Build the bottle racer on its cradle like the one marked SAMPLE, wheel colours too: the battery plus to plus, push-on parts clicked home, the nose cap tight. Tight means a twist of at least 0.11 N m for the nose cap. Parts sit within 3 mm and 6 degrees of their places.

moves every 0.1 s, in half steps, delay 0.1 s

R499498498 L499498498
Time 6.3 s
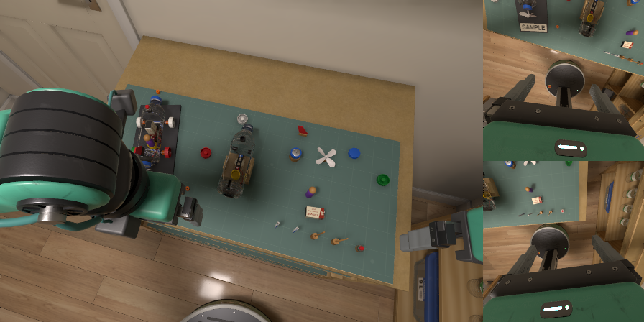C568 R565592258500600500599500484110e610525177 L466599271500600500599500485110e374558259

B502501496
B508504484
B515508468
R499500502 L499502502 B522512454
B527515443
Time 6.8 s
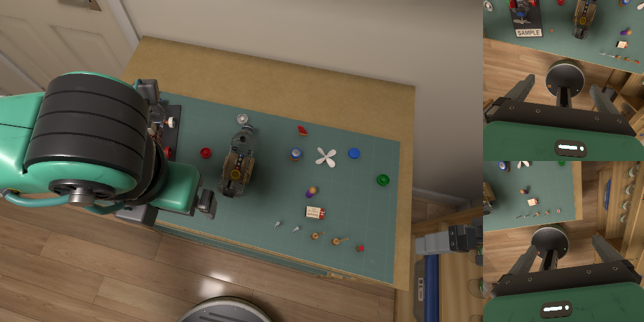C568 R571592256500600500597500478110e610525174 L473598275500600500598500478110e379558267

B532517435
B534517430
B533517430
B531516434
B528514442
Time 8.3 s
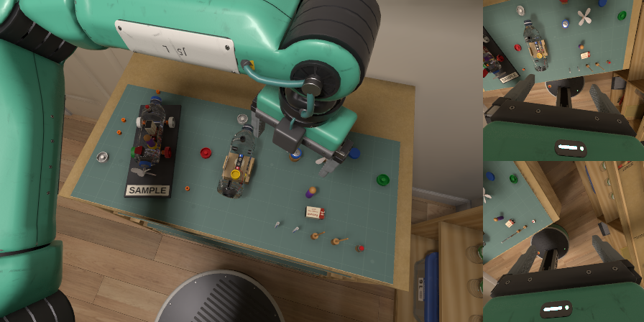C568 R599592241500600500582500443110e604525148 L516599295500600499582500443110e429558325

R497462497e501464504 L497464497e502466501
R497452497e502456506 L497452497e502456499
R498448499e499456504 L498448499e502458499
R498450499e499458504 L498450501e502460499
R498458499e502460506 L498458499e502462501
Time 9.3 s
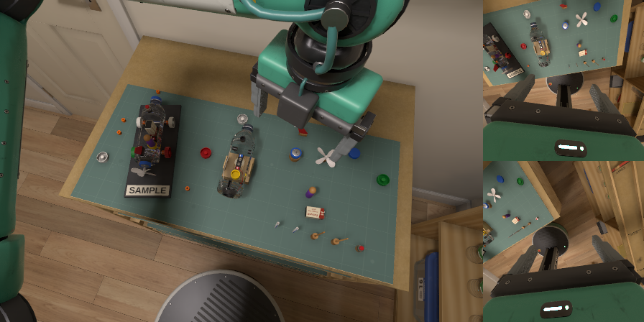C568 R599576241500600500582500443110e604509148 L516583295500600499582500443110e429542325

hold
hold
R499498496
R503498495502504499500
R509498489502508501500 L498498499
R514496483502510501500
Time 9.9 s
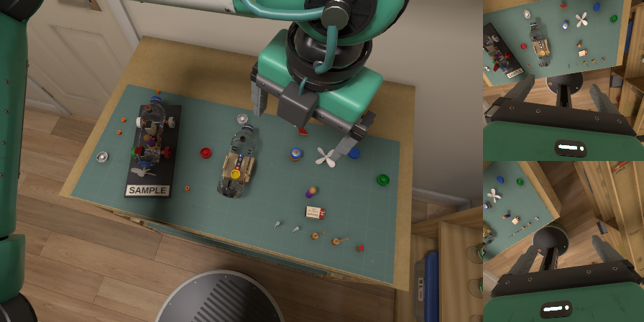C568 R600576240500600501581500442110e604509147 L516582295500600499582500443110e429542325

R519496480505512503500e500504477
R524498474507516502500e497506470
R527498469507520504500e500512463
R529500464508522506500e502518458
R533504461508524506500e503522453
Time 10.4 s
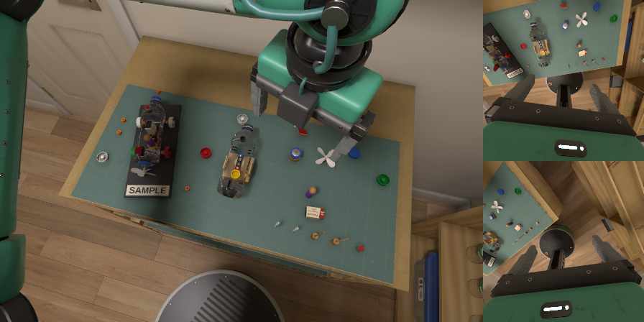C568 R605576235498600505574505433110e604512138 L516583295500600499582500443110e428542325

R534508459509526508500e502526449
R533510457511530509500e503532445
R531514458512530511500e502538443
R527520457512530513500e504544443
R523526458513532517500e504552443
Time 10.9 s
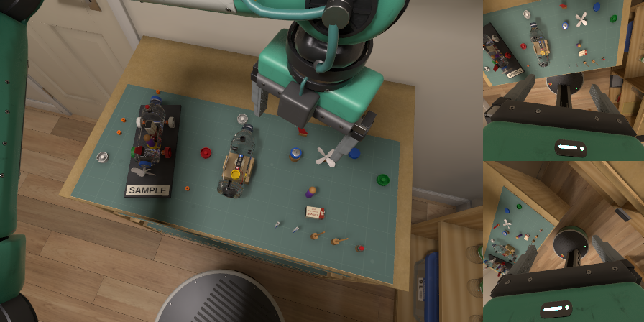C568 R615578225492598516554517418110e605521122 L516582295500600499582500443110e428542325

R519534463514532519500e505560446
R512540469512530521500e509570452
R506544477514528525500e511574457
R496548487512528528500e510576462
R489552497512526528500e513584473
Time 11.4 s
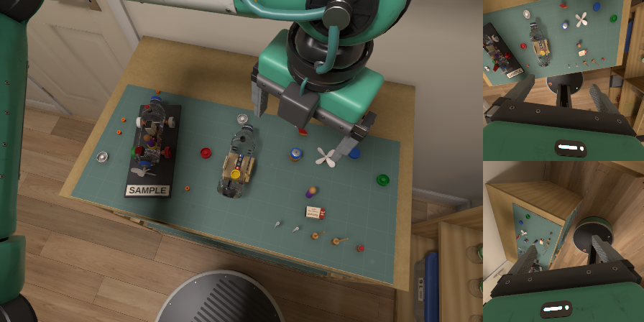C568 R621588215481593532523536409110e606539106 L516582295500600499582500443110e429542325

R481554507510522528500e515588481
R474552518509518531500e519588493
R468550526506516529500e523594506
R464548533504514528500e525596514
R459546539501512527500e524586524
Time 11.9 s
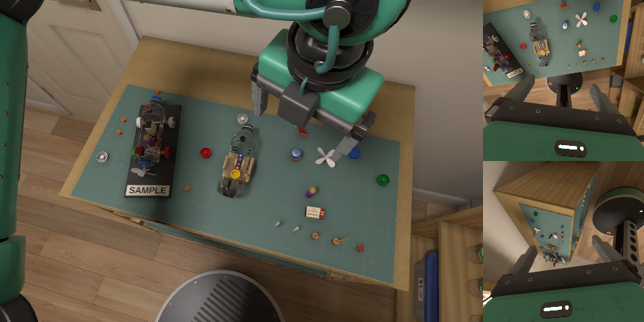C568 R617604218463580548489547413110e610562102 L516582295500600499582500443110e428542325

R457542546499508525500e525578535 Le500502500
R454540549496506522500
R446536559495504520500e530570560
R444534558493502519500e528554561
R443526556490500515500e528540567
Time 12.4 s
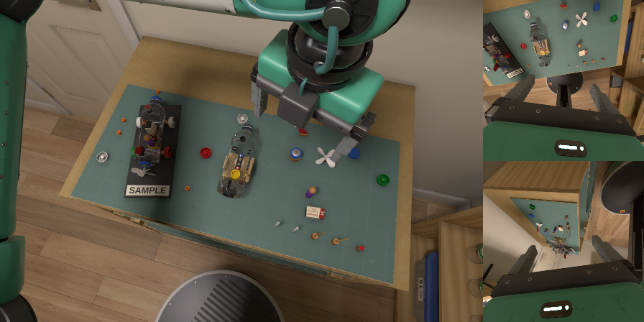C568 R605617231450571550472541413110e617582112 L516582295500600499582500443110e428542325

R439522557489498512500e528534575
R437518556488496508500e527524578
R438516551487496506500e524512576
R437514549486496502500e523502579
R441514546487494499500e521492579
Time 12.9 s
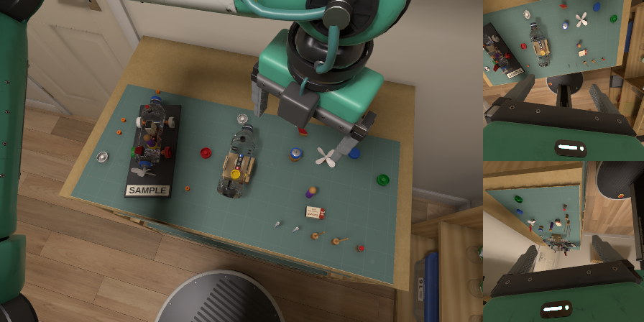C568 R590623246441570541470528409110e624589131 L516582295500600499582500443110e428542325

R441512542486494496500e518486578
R445510535486496494500e514480577
R450510529485496492500e511468576
R457510525485496490500e508464577
R464510521486498487500e505464567
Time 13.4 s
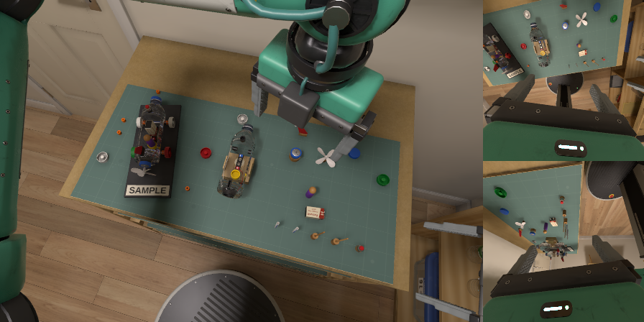C568 R576627257442576529474517405110e628584152 L516582295500600499582500443110e428542325

R471510517485498485500e503456562
R479510512487498485500e501454560
R484508511489500484500e497454553 Le502502501
R488508508489502484500e494454550
R493506504491502484500e492456544
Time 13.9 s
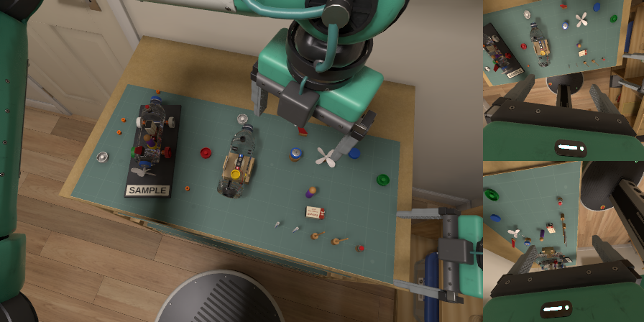C568 R568630262451586517478507403110e629572168 L516582295500600499582500443110e428542325

R497504505491502484500e492458538
R501504502492502486500e491460534
R502504501494502485500
R504502501494502487500e491468526
R504502499495502489500
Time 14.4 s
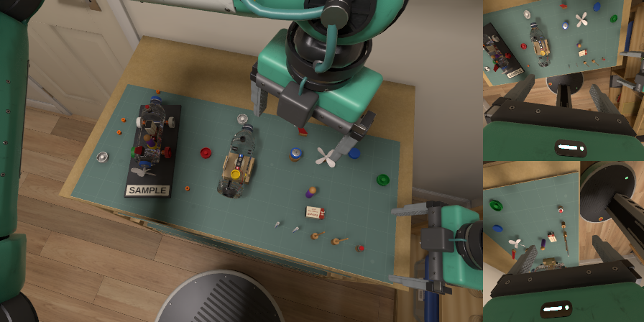C568 R568632264465593510477502403110e626561177 L516582295500600499582500443110e428542325

R504498499498502492500e492480517
R504500499498502494500e495484512
R502500499498500494500e495486512
hold
R499498498
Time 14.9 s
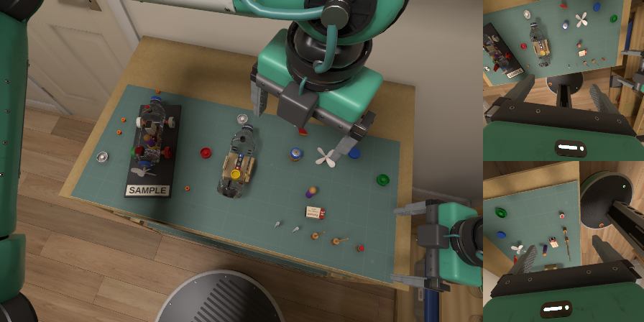C568 R569633264473596507475500403110e625555180 L516582295500600499582500443110e428542325

hold
hold
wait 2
R497498497
hold
R497496497
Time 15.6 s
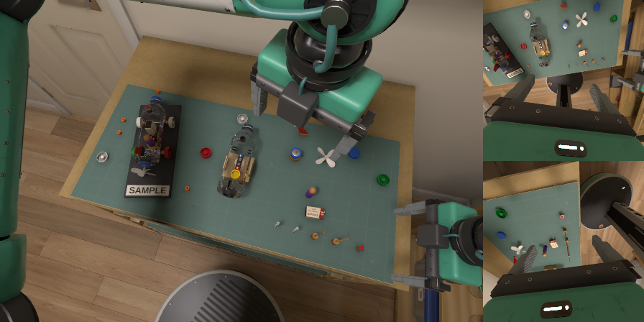C568 R569633264473596507475500403110e625555180 L516582295500600499582500443110e428542325

hold
R498498499
hold
R498500499500502500460 L498500499500500500460
R498502499500504500460 L498502501500498500460
R499508498500506500460 L501506502500494500460
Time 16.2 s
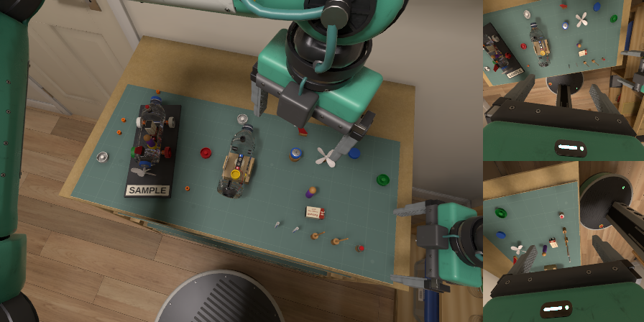C568 R569633264473596507475500403104e625555180 L516583295500600499582500443099e428542325

R499512498500508500460 L502510506498490501460
R497516497500510500460 L502512508498490501460
R497518497500512500500 L500514508498488501477
R499524496500516500500 L501516510498486501500
R497536497500522500500 L504522513498482501500
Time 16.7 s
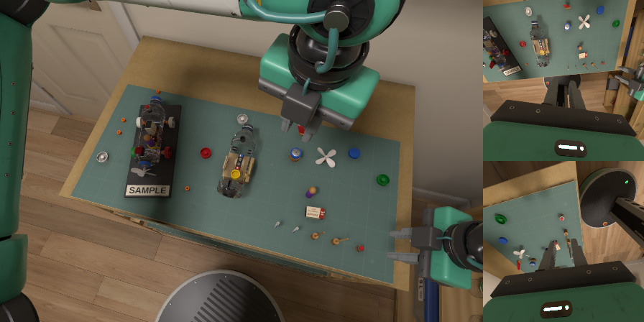C568 R569637263474596509467500406030e625556180 L517586297499600498587499450021e429544325

R497552497502532499500 L508534521496474501500
R496570495502542499500e501520510 L512554534494460502500
R498576494500546500500 L515570544492448502500
R497560497500538500500 L516578549490442501500
R496540495500526500500 L517580551492440500500e498536509
